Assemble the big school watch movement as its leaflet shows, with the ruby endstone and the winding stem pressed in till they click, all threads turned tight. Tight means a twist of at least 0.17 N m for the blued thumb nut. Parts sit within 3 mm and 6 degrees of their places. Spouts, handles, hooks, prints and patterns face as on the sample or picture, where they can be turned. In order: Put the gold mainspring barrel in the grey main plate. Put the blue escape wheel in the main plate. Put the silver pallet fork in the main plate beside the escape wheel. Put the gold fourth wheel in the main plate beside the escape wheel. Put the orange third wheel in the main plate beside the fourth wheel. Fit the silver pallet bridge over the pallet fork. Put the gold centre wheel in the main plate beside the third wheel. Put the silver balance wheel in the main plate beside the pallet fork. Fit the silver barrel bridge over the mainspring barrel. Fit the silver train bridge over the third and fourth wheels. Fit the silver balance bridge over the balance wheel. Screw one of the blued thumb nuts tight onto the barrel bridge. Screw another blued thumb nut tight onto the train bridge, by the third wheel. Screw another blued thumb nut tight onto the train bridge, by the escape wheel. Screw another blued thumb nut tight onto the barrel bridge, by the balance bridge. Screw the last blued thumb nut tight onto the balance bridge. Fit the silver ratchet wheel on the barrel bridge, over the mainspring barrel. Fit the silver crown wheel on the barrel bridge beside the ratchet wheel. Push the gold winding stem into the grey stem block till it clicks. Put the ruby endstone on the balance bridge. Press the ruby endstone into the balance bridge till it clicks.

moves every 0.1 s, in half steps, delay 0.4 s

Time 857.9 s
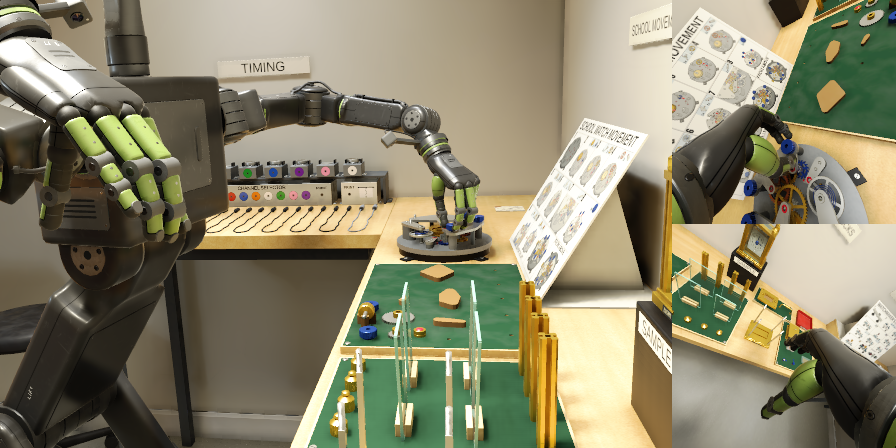C512 R454524366499600500594501465096t515488623i521606624m504606625r487607622l472604602e374525375 L552571552500600501440499580024t515473624i524434626m506434625r490458558l478459553e483512619

L500500500500416500500r500500502l500501502
L500498500500408500500r500500502l500500501e551476462
L502500501502404501500l501500501
L502496501502402501500r500501501
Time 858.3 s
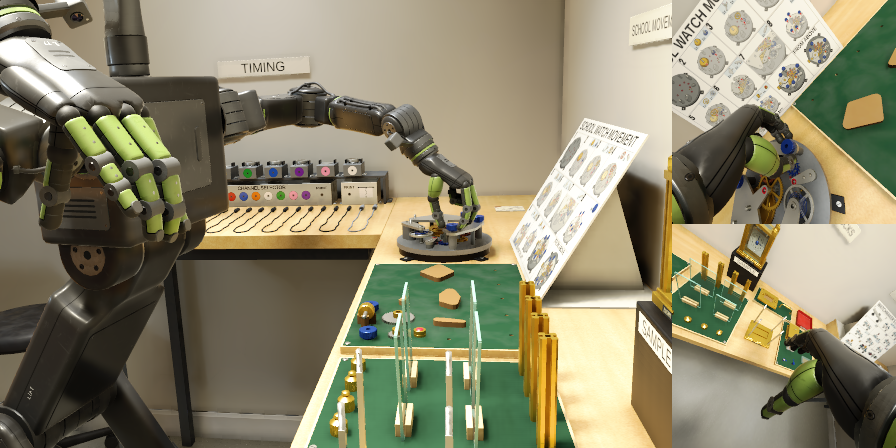C512 R454524366499600500594501465096t515488623i521606624m504606625r487607622l472604602e374525376 L552571551500600500405500530024t515473624i524434626m507434625r490459564l478460558e482512619

L500498500500400500500
L499500502502398501500e569482425
L500500503500398503500
L499498502500398503500
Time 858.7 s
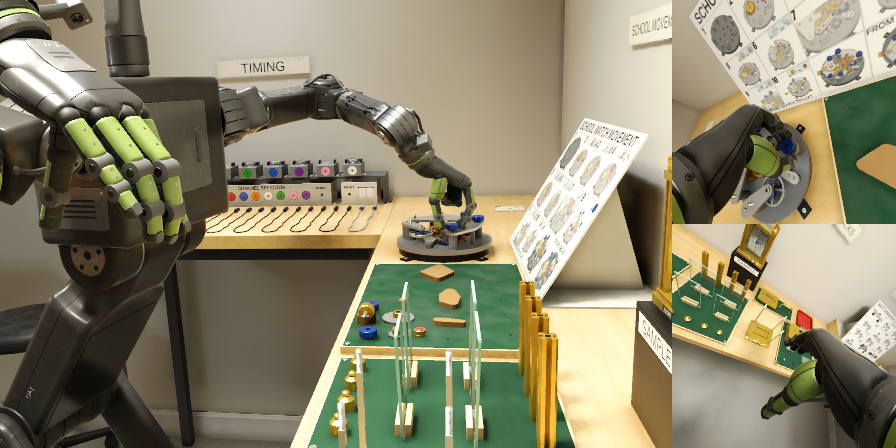C512 R454524366499600500594501465096t515488623i521606624m504606625r487607622l472604602e374525375 L553571551501600500408500461024t515473624i523434626m507434625r490459566l479461559e495507610

L497500500500398503500e543502434
L497500500502398501500e535490438
L499500502500400500500e527476442
L499498502500426500500
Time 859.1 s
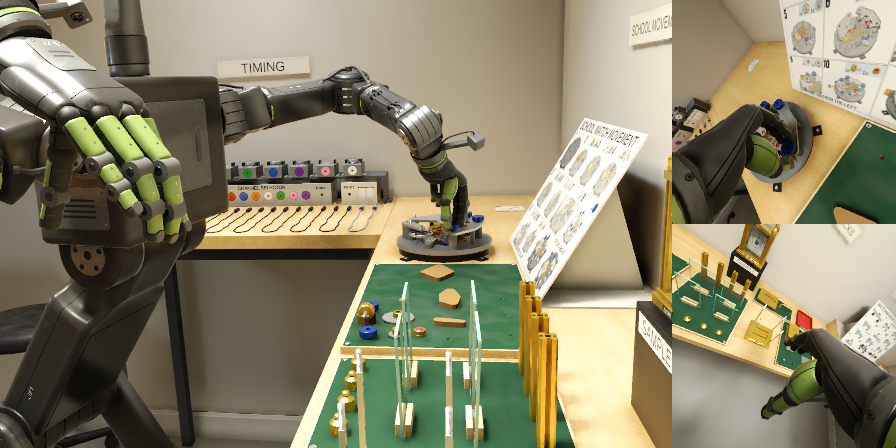C512 R454524366499600500594501465096t515488623i521606624m504606625r487607622l472604602e374525375 L553571551501600500460500408024t515473624i523434626m507434625r490460566l479461559e508505595

L499496502500466500500
hold
hold
Lt500499500i500502500m500502500
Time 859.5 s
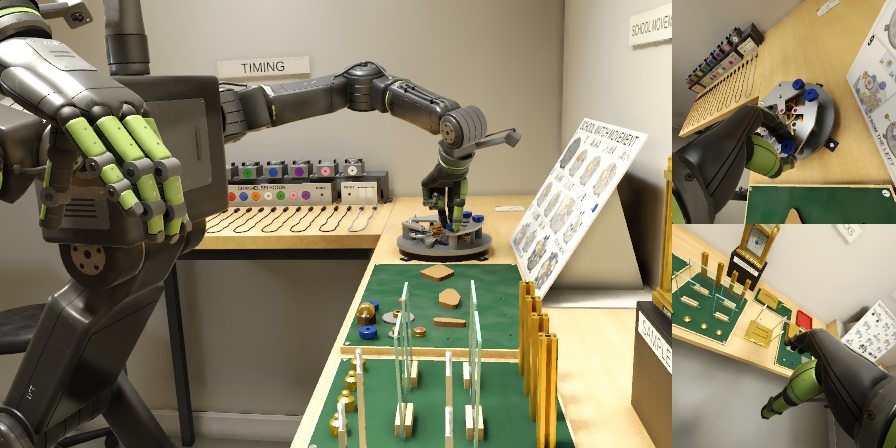C512 R454525366499600500594501465096t515488623i521606624m504606625r487607622l472604602e374525376 L553571551501600501523501403024t515473624i523434626m507434625r490460566l479461559e513503584

Lt500495500i500505500m500505500
L500500503500504500500i500505500m500505500
L499498502500510500500t500495500i500506500m500505500
L499498502500520500500t500497499i500502499m500501499e496490505
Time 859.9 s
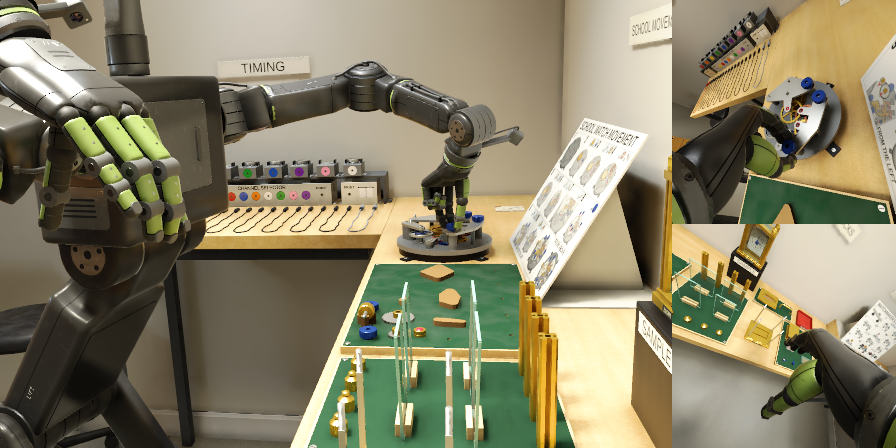C512 R454524366499600500594501465096t515488623i521606624m504606625r487607622l472604602e374525376 L553571551501600501531501405024t515473624i523434626m507434625r490460566l479461559e514503583

L499500502498552499500t500493498i499504498m500503498r500499498l500500499
L499500502498582499500t500490497i499505498m499504498r500500497l500500497
L497498503500598500500e470490553
L497498503500602500500r500500497l501500497
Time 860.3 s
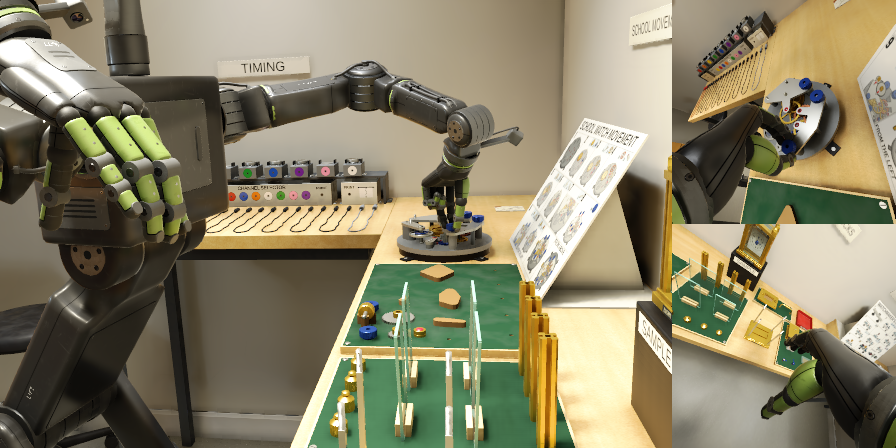C512 R454524366499600500594501465096t515488623i521606624m504606625r487607622l472604602e374525376 L553571551500600501523501403018t515471625i524437626m507438626r490460566l479461559e514502583

L499498502500602500500r500500497e455498569
L499498502500600500500l500499498
L499498502500600500500r499500497l500500498e437532580
L499498502498600499500
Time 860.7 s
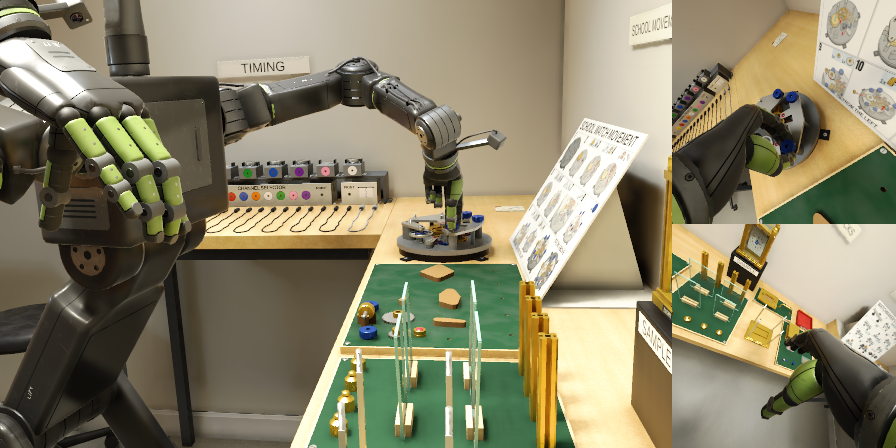C512 R454525366499600500594501465096t515488623i521606624m504606625r487607622l472604602e374525376 L553571551500600500465500406017t515470624i524437626m506438625r491460563l479461557e510500590

L497498503498598499500r500499497l500499498
L499498502500596497500
L499500502500590497500
L499498502500584500500r499499499l500499499
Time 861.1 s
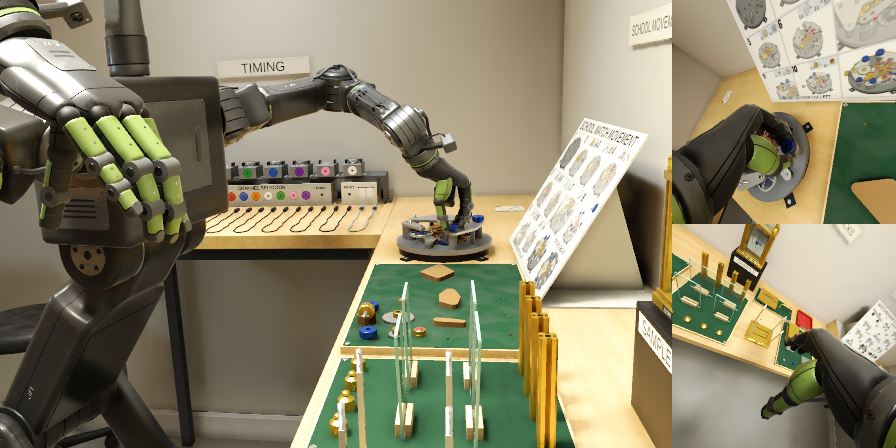C512 R454524366499600500594501465096t515488623i521606624m504606625r487607622l472604602e374525375 L553571551500600500406500465017t515469624i524437626m506438625r490460559l479460554e494505610

L499498502500578500500
L500500500498574499500
L499498502500572500500t500492498i499506498r500499499l500500499
L499498502500572500500
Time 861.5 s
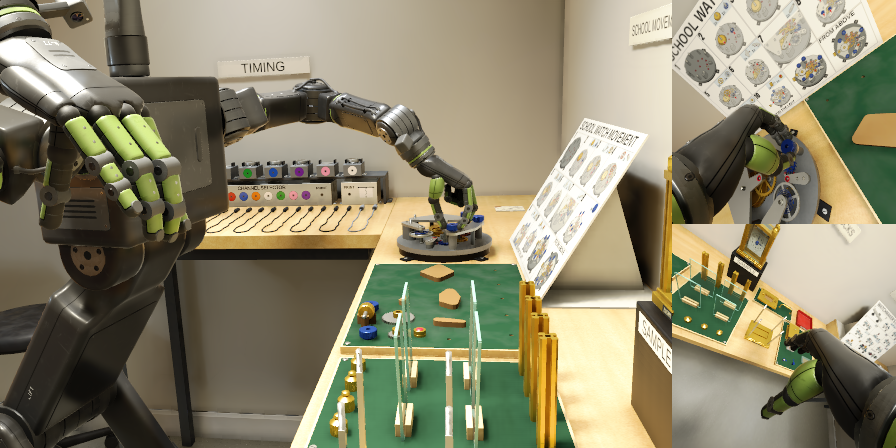C512 R454524366499600500594501465096t515488623i521606624m504606625r487607622l472604602e374525375 L553571552500600501403500524017t515469624i524437626m506438625r491459557l479459552e484510618

L500500500500574500500
L499498502500576500500
L499498502500580500500
L499500502500586500500e553486460
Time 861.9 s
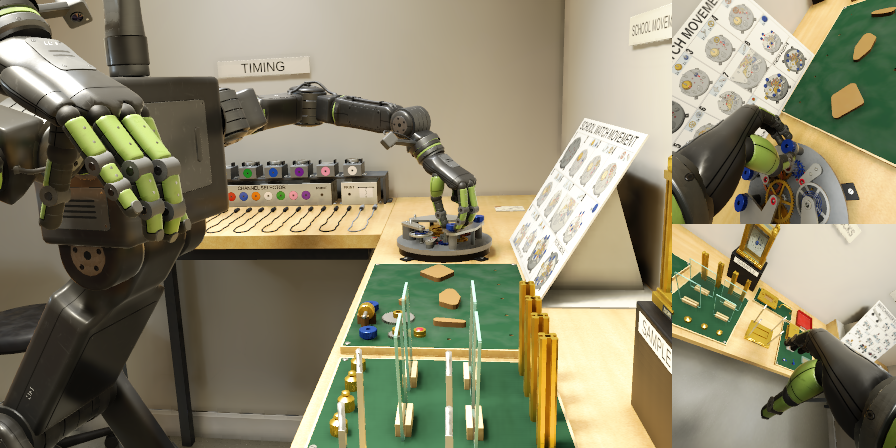C512 R454524366499600500594501465096t515488623i521606624m504606625r487607622l472604602e374525375 L552571552499600501430499571017t515469624i524437626m506438625r490458556l478458551e481512620

L497498500498594499500
L497498500498598499500
L497500500500600500500
L497498500501600498500e563492425
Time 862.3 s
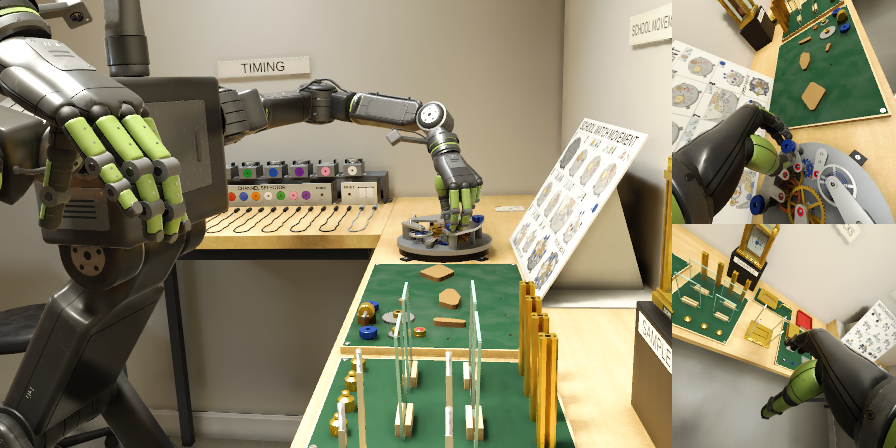C512 R454524366499600500594501465096t515488623i521606624m504606625r487607622l472604602e374525375 L552572552499600501489499599017t515469624i524437625m506438625r490458556l478458551e490510614

L497498500500578500500
L497498500500538500500
hold
hold
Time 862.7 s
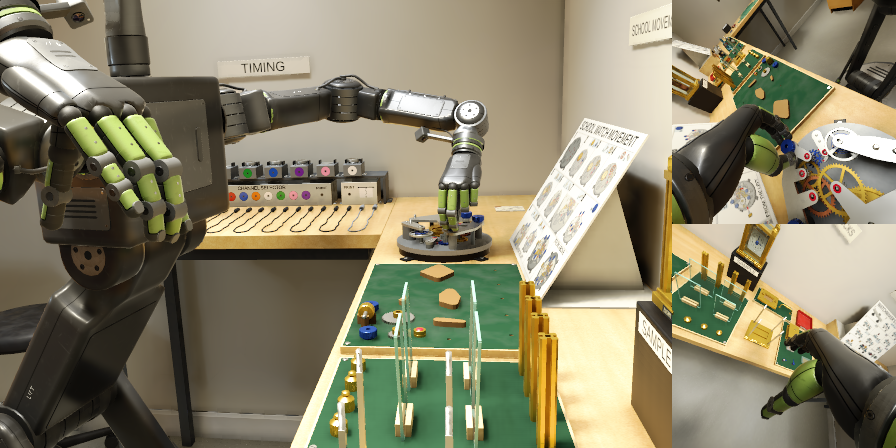C512 R454524366499600500594501465096t515488623i521606624m504606625r487607622l472604602e374525375 L552572552499600501551500586017t515469624i524437625m506438625r490458556l478458551e501509604

hold
L499498502500490500500t500495499i500502499m500502499
L499498502500476500500t501500500i500499500m500501500
L497498503500446500500t500502500i500498500m500498500
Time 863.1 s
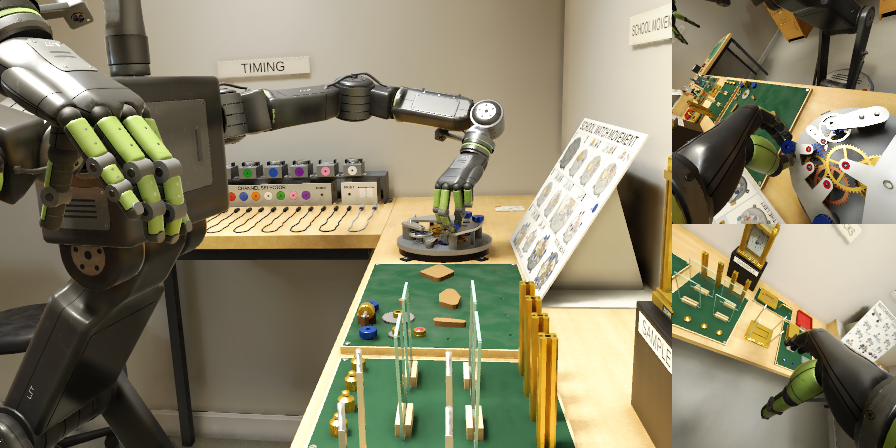C512 R454524366499600500594501465096t515488623i521606624m504606625r487607622l472604602e374525376 L552572552499600501571500570017t515470624i523438625m506438625r490458556l478458551e507508596

L497498503500416500500t501503500i500497500m500497500
L497498503500404500500e437498568
L499498502500404500500
L498498499498408499500
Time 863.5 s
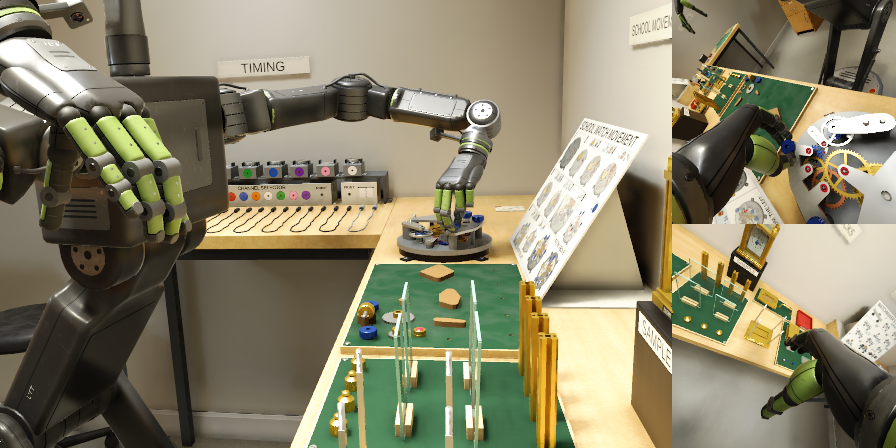C512 R454524366499600500594501465096t515488623i521606624m504606625r487607622l472604602e374525376 L552572551499600501561500579019t515471624i524437625m506438625r490458556l478458551e506509598

L498498499498412499500
L497496500499418502500m500499500r500500501l500500501
L497496500499424502500r500500503l500501504
L500498500500426500500t499500500r500501504l500501503
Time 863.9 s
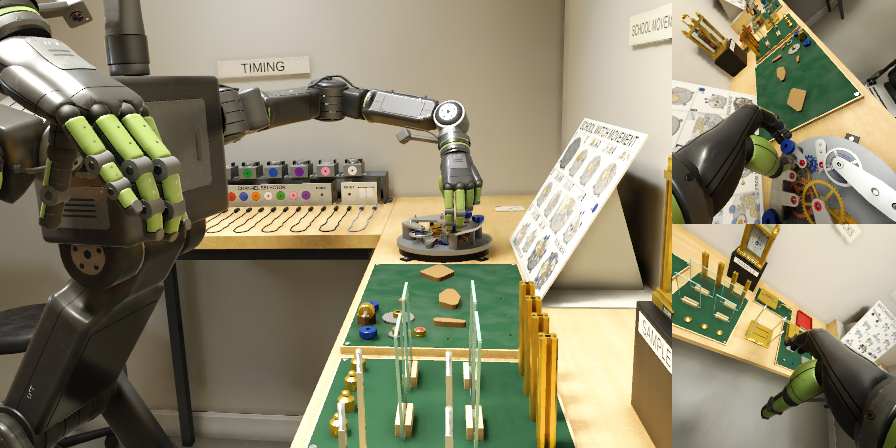C512 R454524366499600500594501465096t515488623i521606624m504606625r487607622l472604602e374525376 L552572552499600502496498600024t516473624i524434625m506435625r490458556l478458551e493509611

L500498500500426500500r500502507l501502505
L500498500500428500500m501500500r500501505l500500503
L500498500500428500500r500501504l500500503
L500500500500422500500r500500502l500500502
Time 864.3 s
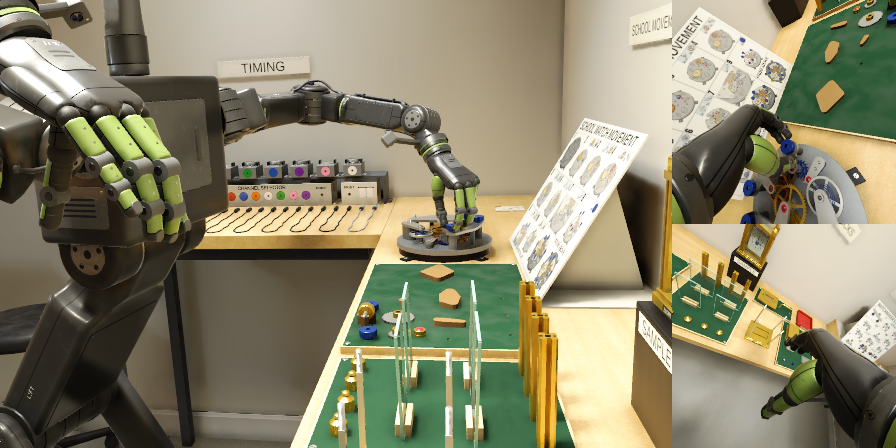C512 R454524366499600500594501465096t515488623i521606624m504606625r487607622l472604602e374525375 L552571552499600501435499576024t515473624i524434625m506434625r490458559l478459554e482511620

L502500501500414500500r500500502
L502498501500408500500
L500498500500404500500l501500501e563476451
L500498500500402500500
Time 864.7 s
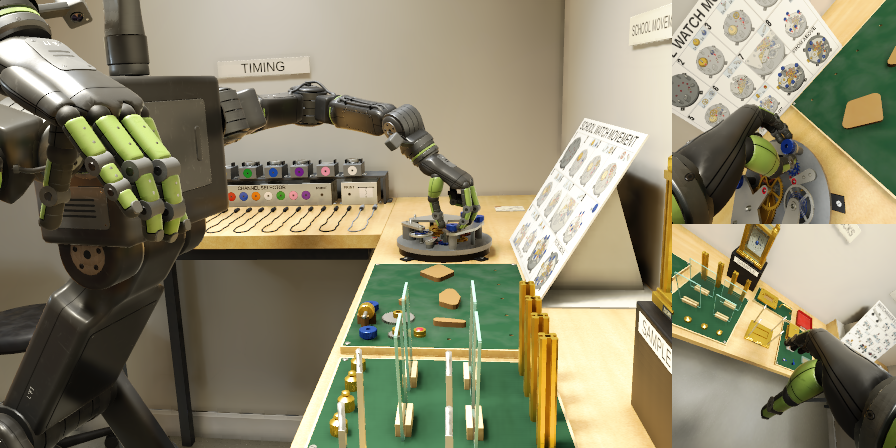C512 R454524366499600500594501465096t515488623i521606624m504606625r487607622l472604602e374525375 L552571551499600501405499530024t515473624i524434625m507434625r490460565l478460558e483511619

L500496503502400501500
L499500502502400501500l500501501e570482423
L499500502502398501500e563482422
L499498502500398503500
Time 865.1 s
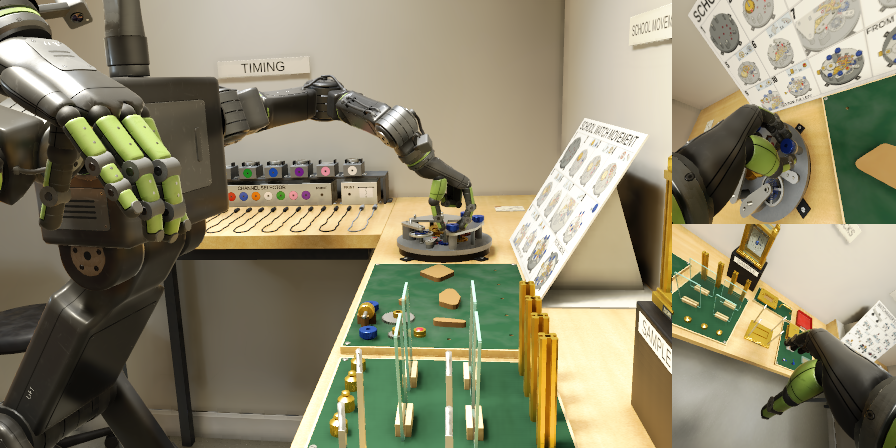C512 R454525366499600500594501465096t515488623i521606624m504606625r487607622l472604602e374525375 L553571551500600499405500470024t515473624i524434625m507434625r490460566l478460559e491509613

L499500502500398503500
L499500502499398502500e536496437
L499500502500398500500e528480440
L499496502500426500500e517476457
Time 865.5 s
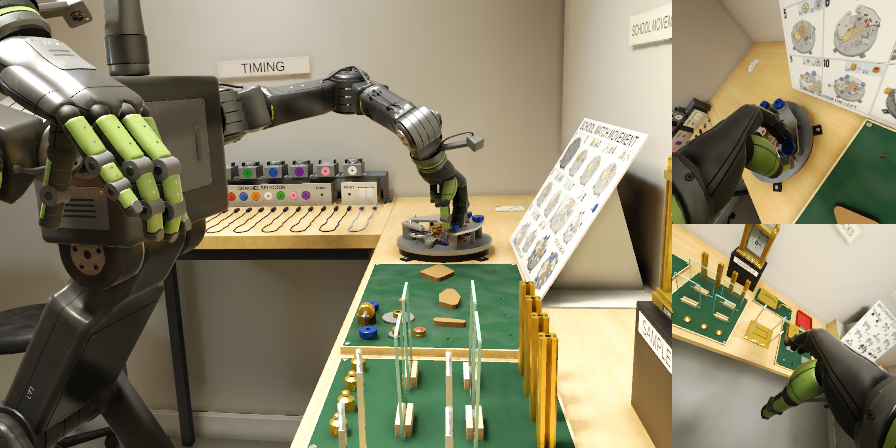C512 R454524366499600500594501465096t515488623i521606624m504606625r487607622l472604602e374524375 L553571551501600500451501413024t515473624i524434625m507434625r490460566l478461560e505505598

L499496502500468500500
L497498503500492500500
hold
Lt500498500m500502500
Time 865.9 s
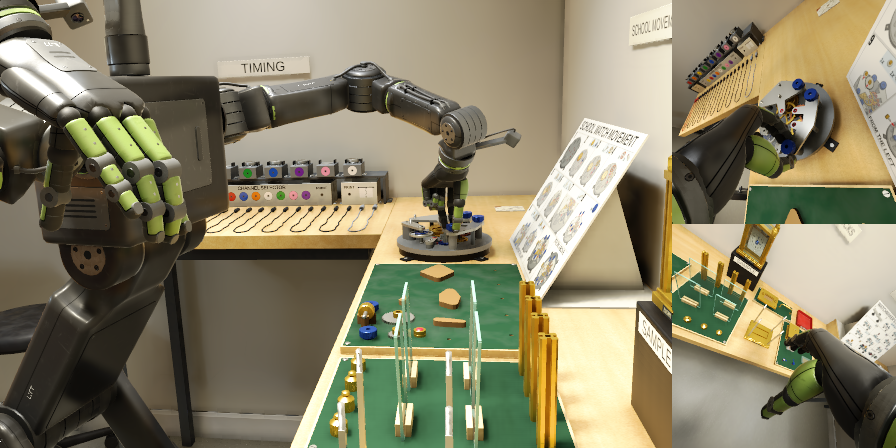C512 R454525366499600500594501465096t515488623i521606624m504606625r487607622l472604602e374525376 L553571551500600501527501404024t515473624i524434625m507434625r490460566l478461560e514502583

Lt500495500i500504500m500505500
L500498503500502500500t500495500m500505500
L499498502500506500500t501500500i500504500m500506500
L499498502500512500500t500498499i499500500m500501499
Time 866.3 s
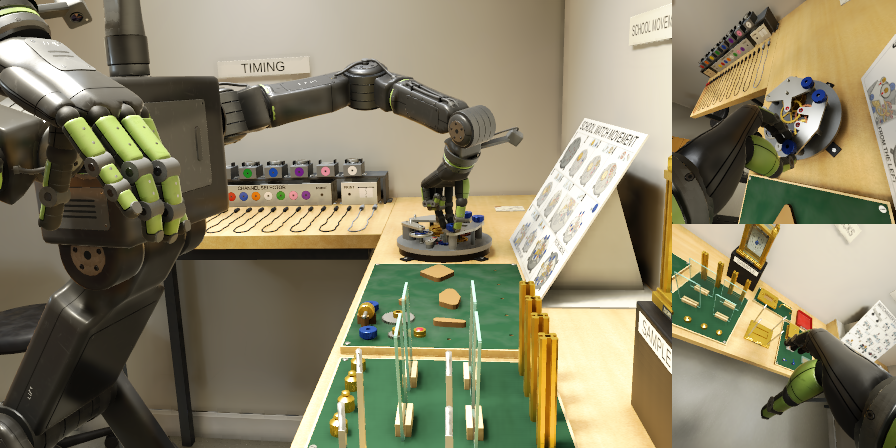C512 R454524366499600500594501465096t515488623i521606624m504606625r487607622l472604602e374525375 L553571551500600501531501405024t515473624i524434625m507434625r490460566l478461560e514502582

L499498502498538499500t501493498i499502499m499503498r500500499l501500499
L500498503498574499500t500489498i499504499m499504498r500500497l501500497
L500498503500594500500t500492498i500504499m500504499e475486544
L499498502501600498500t500492498r500500497l501500497
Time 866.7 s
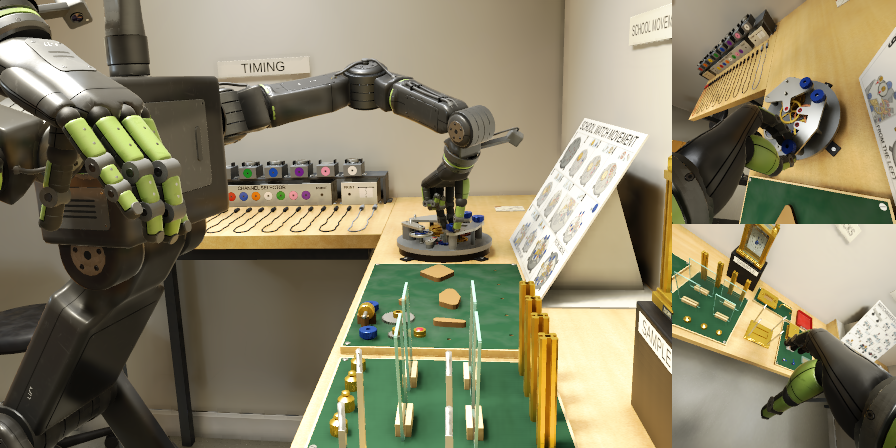C512 R454524366499600500594501465096t515488623i521606624m504606625r487607622l472604602e374525375 L553571551500600501527501404019t515472625i524437626m507438626r490460566l478461560e514502582

L499498502500602497500t500491498m500504498r500500497l501500497
L500498503500600500500t500490498i499504499m500505498
L500498503500600500500i499505499r500500497l500500498
L499498502500600500500t500490497r500500497l500500498
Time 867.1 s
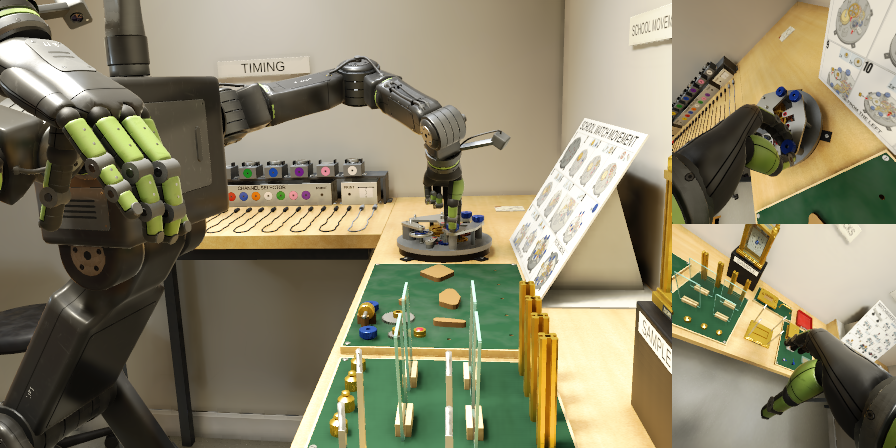C512 R454525366499600500594501465096t515488623i521606624m504606625r487607622l472604602e374525375 L553571551501600501463501407017t515470624i524437625m506438626r490460563l479461557e508500592

L499498502500600500500
L499498502498598499500r500499498l500499498
L499498502498592499500
L499498502498586499500
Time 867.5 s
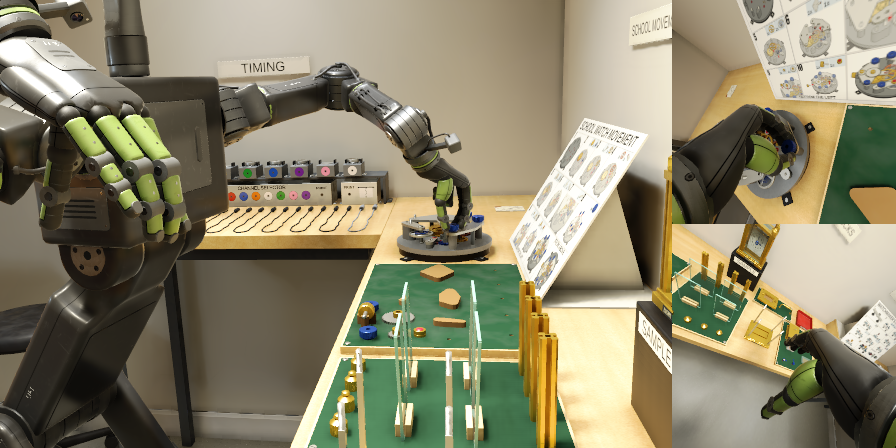C512 R454524366499600500594501465096t515488623i521606624m504606625r487607622l472604602e374525375 L553571551500600500410500457017t515470625i523437626m506438626r490460559l479461554e496504608

L500500500498580499500r499499499l500499499
L500500500500576500500
L499498502501572498500
L499498502501572498500r500499499l500499499
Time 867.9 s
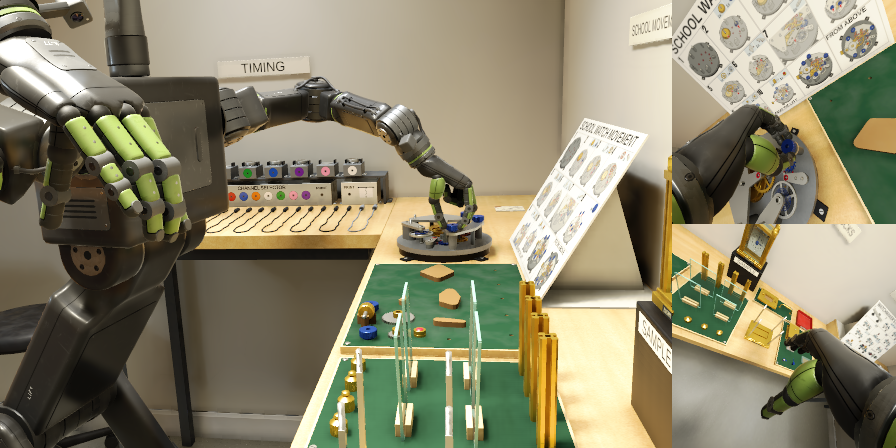C512 R454524366499600500594501465096t515488623i521606624m504606625r487607622l472604602e374525375 L553571552500600500403500525017t515469624i524437626m506438626r490459558l479460552e483510619

L499498502500574500500
L499500502500576500500
L497500500500578500500
L497498500500584500500
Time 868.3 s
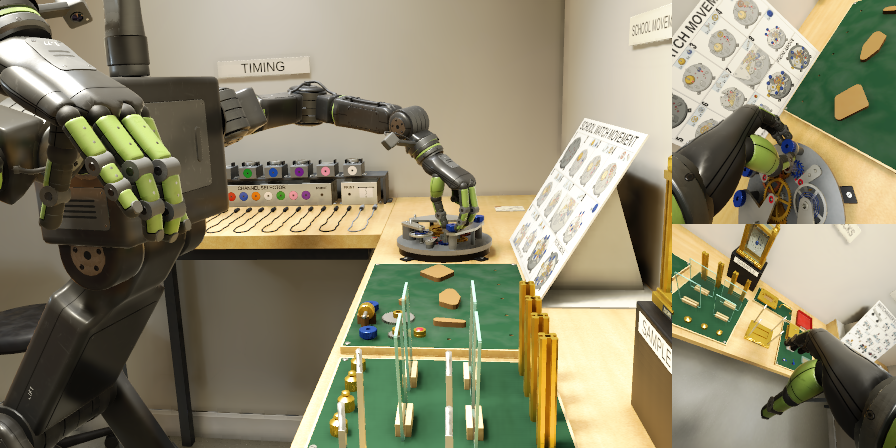C512 R454524366499600500594501465096t515488623i521606624m504606625r487607622l472604602e374525375 L553571552500600501426499567017t515469624i524437626m506438626r490459557l478459551e481512620

L497498500500590500500
L497500500500594500500t499491498i499505498r500499500e564486444
L497500500498598499500
L497498500500600497500
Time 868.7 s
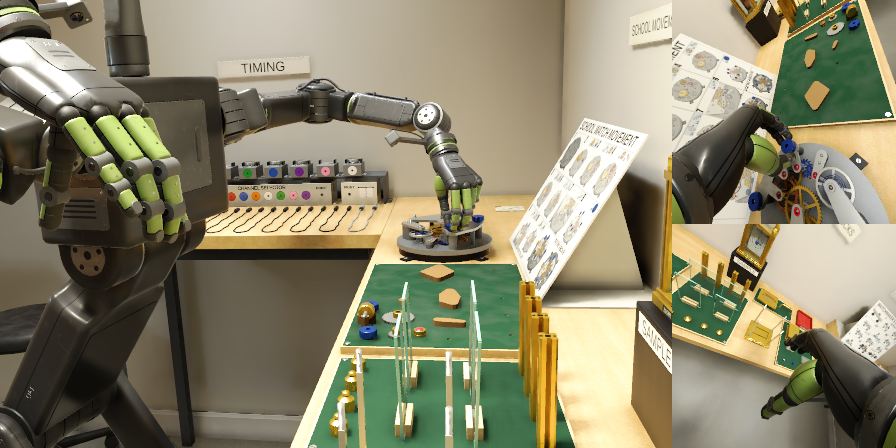C512 R454524366499600500594501465096t515488623i521606624m504606625r487607622l472604602e374525375 L553572552499600501474499597017t515469624i524437626m506438626r490458556l478458551e486510617

L497498500500592500500
L499498502502556501500
hold
hold
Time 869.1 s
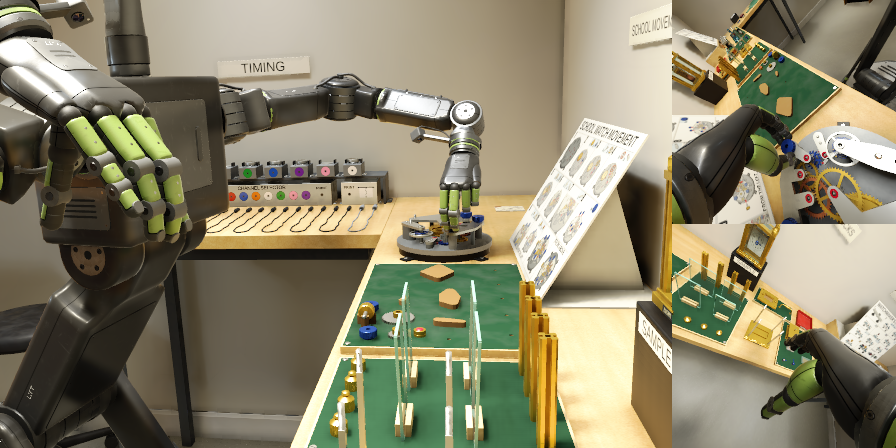C512 R454524366499600500594501465096t515488623i521606624m504606625r487607622l472604602e374525375 L552572552500600500552500585017t514470624i523437625m506438626r490457556l478458550e503509602

hold
L497498503500490500500t500493498i500503499m500504498
L497498503500476500500t500498500i500501500m500501500
L497498503500446500500t500501500i500499500m500499500e465494543
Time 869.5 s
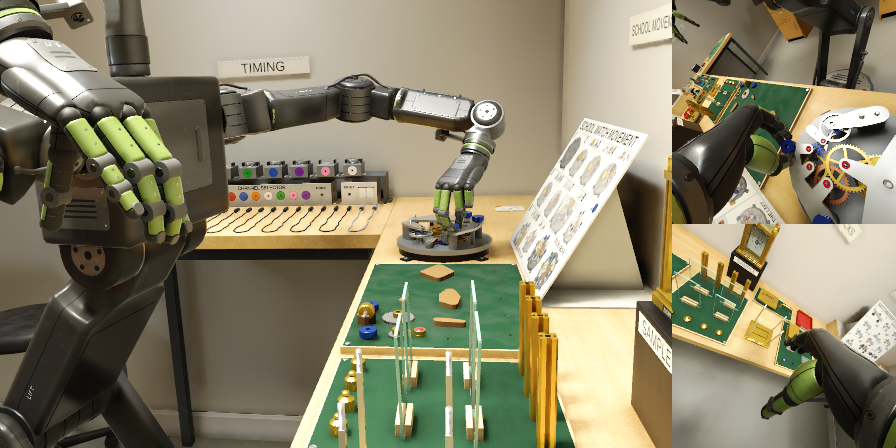C512 R454524366499600500594501465096t515488623i521606624m504606625r487607622l472604602e374525375 L553572552499600501571500570017t514470624i523437625m506438626r490457556l478458550e507509596

L499498502500416500500t501504500i500496500m500497500
L499498502500404500500
L499498502498404499500t501502500
L499498502498408499500i500501500
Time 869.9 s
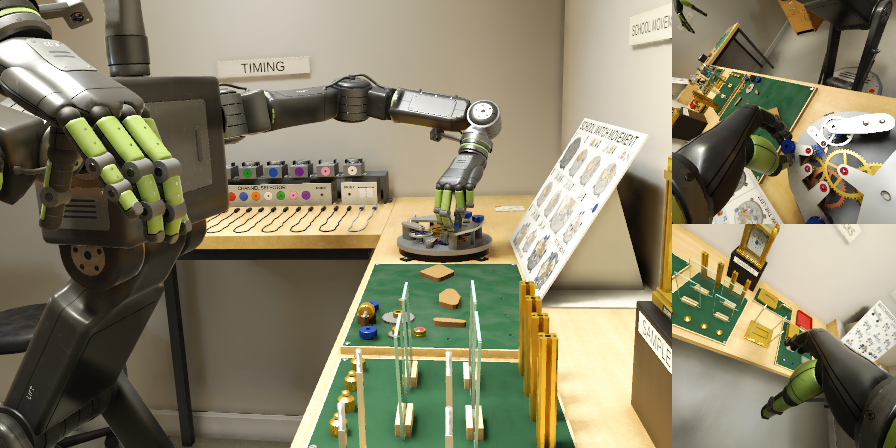C512 R454524366499600500594501465096t515488623i521606624m504606625r487607622l472604602e374525376 L552572552499600501555499583019t513471625i524437625m507437626r490457556l478458550e504509601

L497498500498412499500i500501500m500499500r500502504l500501501
L498496499498418499500
L498496499500422500500r500501504l500501501
L497498500499426502500t501499500r500500504l501501505
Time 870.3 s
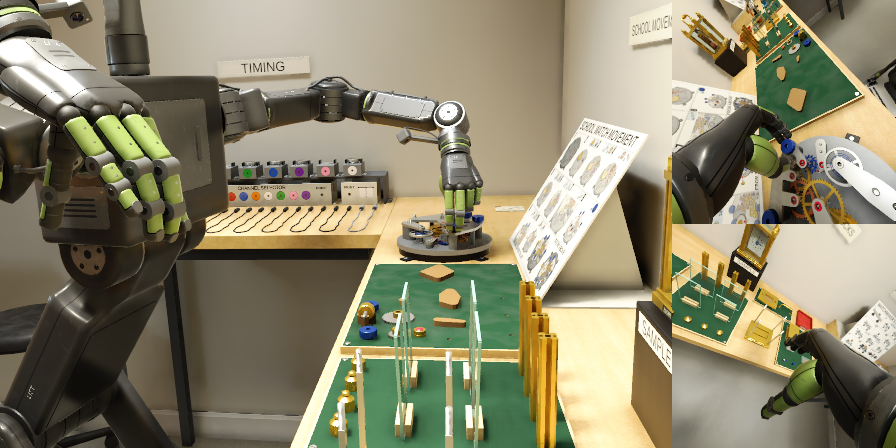C512 R454524366499600500594501465096t515488623i521606624m504606625r487607622l472604602e374525376 L552572552499600501496499600024t514473624i524433625m507434626r490457556l478458550e493509611

L500498500499428502500r500501504l501501504
L500498500500428500500i500499500r500501504
L500498500500426500500r500500502l500500502
L499500502500422500500r500500502
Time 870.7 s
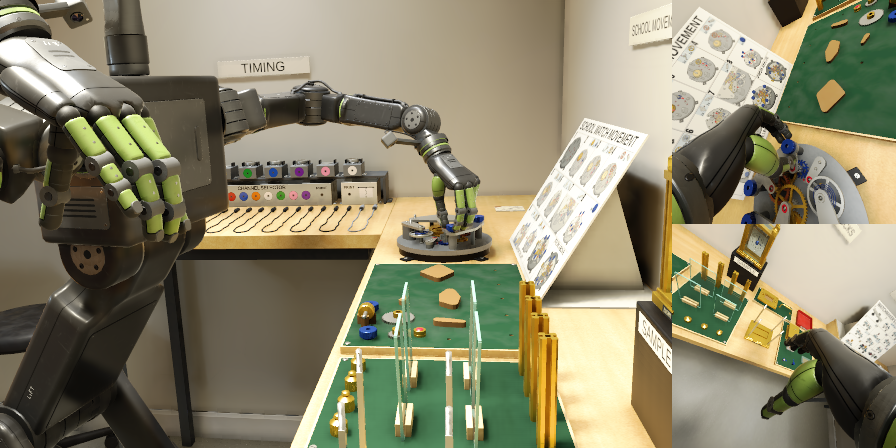C512 R454524366499600500594501465096t515488623i521606624m504606625r487607622l472604602e374525376 L552572552499600501435499576024t514473625i524434625m507434626r490459561l478460553e482512620

L500498500500416500500l500500502
L502498501500408500500e550478463
L502498501500404500500l500500502
L502496501500402500500
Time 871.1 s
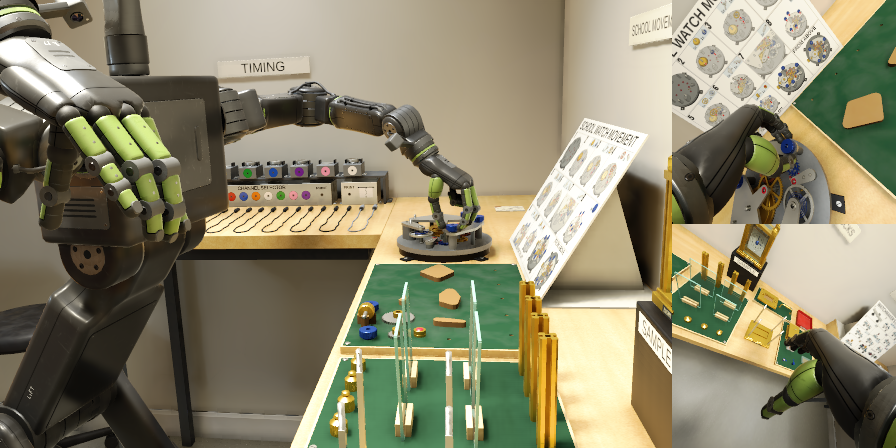C512 R454524366499600500594501465096t515488623i521606624m504606625r487607622l472604602e374525375 L552571551500600500405499530024t515473625i524434625m507434626r490460565l478460557e482512619

L500500500502400501500
L500500500502398501500e573480420
L499500502502398501500
L499498502500398503500l501501501e552488426
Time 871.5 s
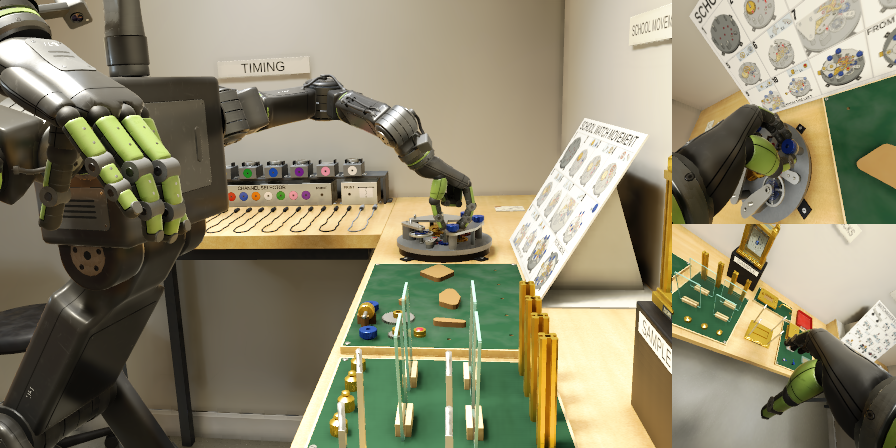C512 R454524366499600500594501465096t515488623i521606624m504606625r487607622l472604602e374525375 L553571551501600499405500470024t515473625i524433625m507434626r490460566l478460558e491509613

L499500502500398503500
L499498502500398500500e535494438
L497500503499400502500e528480440
L499496502500426500500
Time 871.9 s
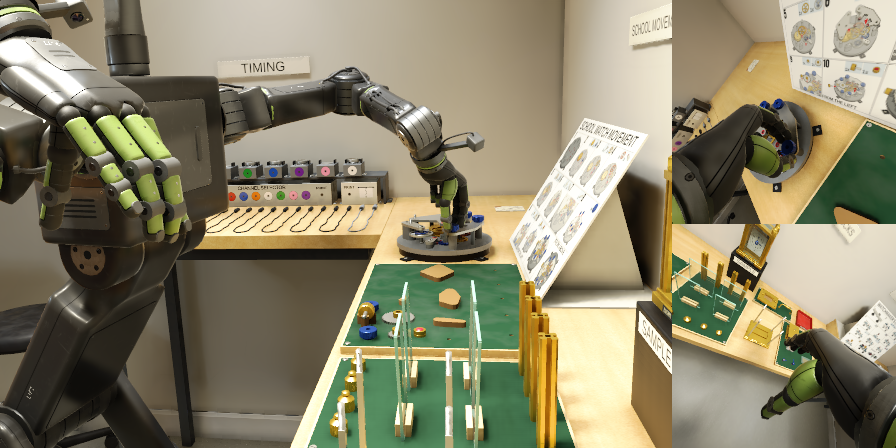C512 R454524366499600500594501465096t515488623i521606624m504606625r487607622l472604602e374525375 L553571551501600500451501413024t515473624i524433625m507434626r490460566l478460559e505505598

L499496502500466500500
hold
hold
Lt500498500m500502499
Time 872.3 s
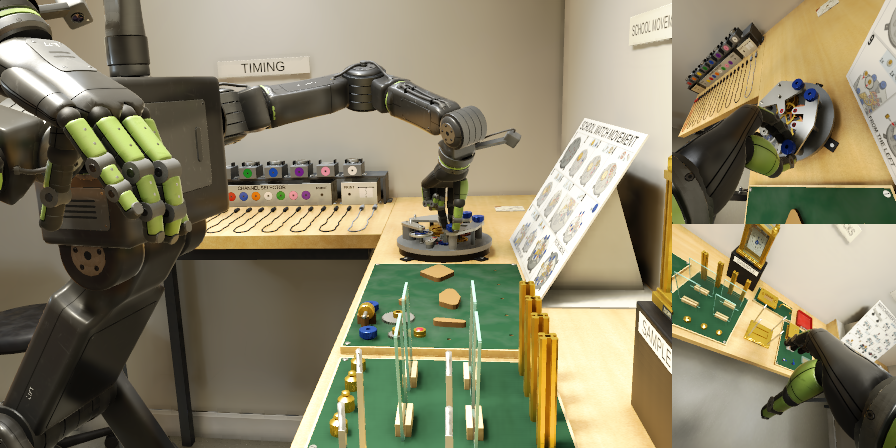C512 R454525366499600500594501465096t515488623i521606624m504606625r487607622l472604602e374525375 L553571551501600501523500403024t515473625i524433625m507434626r490460566l479461560e513503585

Lt500494500i500504500m500506499
L499500502500502500500
L499500502500508500500t500500499i500504500m500505500
L497500503500520500500t500501499i500504500m500499500e496490505
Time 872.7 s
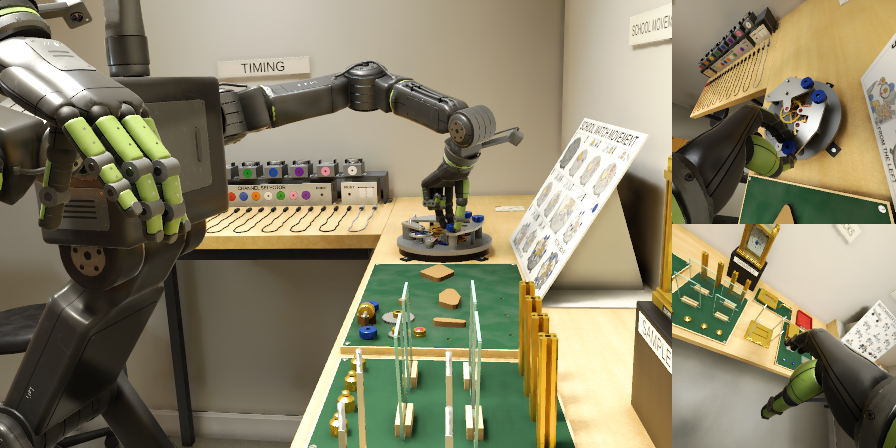C512 R454524366499600500594501465096t515488623i521606624m504606625r487607622l472604602e374525375 L553571551500600501530501405024t515473625i524433625m507434626r490460566l479461560e514503583

L499500504498552499500t500494498i500501499m500502499
L500498503498584499500t500488498i499502499m500503499r500500498l500500498
L499498502501598498500t501486497i499503499m499505498r500500497l501500497e471490551
L499498502501602498500
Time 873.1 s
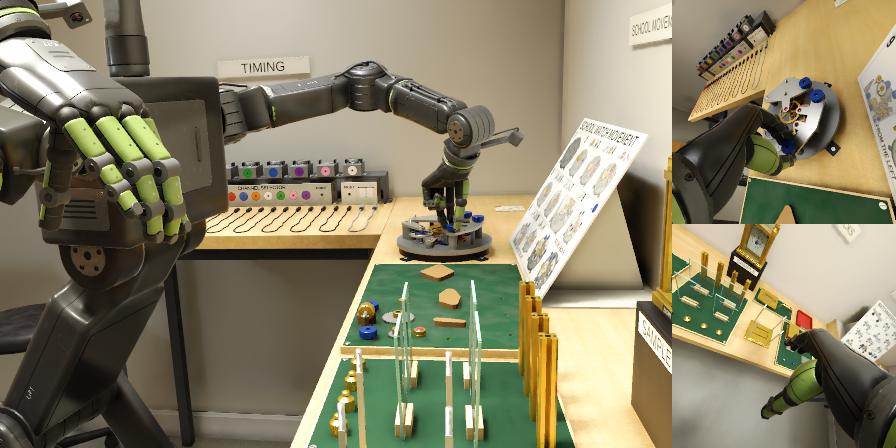C512 R454524366499600500594501465096t515488623i521606624m504606625r487607622l472604602e374525375 L553571551500600501523501403019t515472624i524437625m507438625r490460566l479461560e514502583

L499498504500602500500t500489497r500500497l501499497
L499498504500602500500t499489497i499504499r500500497
L499500504500600500500t498489497l500500498
L500498503498598499500r500500497l500500498
